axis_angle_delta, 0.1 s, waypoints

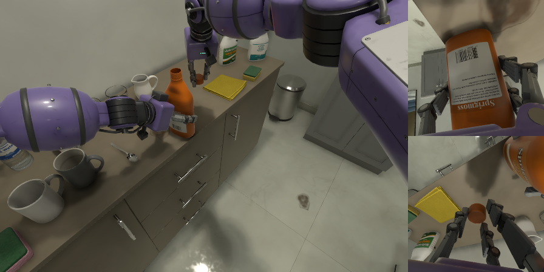R 836 -37 944, 31 3 -95, -9 100 0, 33. L 724 33 868, 64 -52 -56, 64 77 1, 94. Camera 193 -6 1318, 68 -5 -73, -7 -100 0

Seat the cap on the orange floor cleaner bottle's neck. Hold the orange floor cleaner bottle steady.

right position: -2.0 1.3 6.7; rotation: -0.21 0.97 0.13 0.3; gripper: 0.0
left position: 0.0 0.0 0.0; rotation: -0.75 0.55 -0.36 0.4; gripper: 8.4
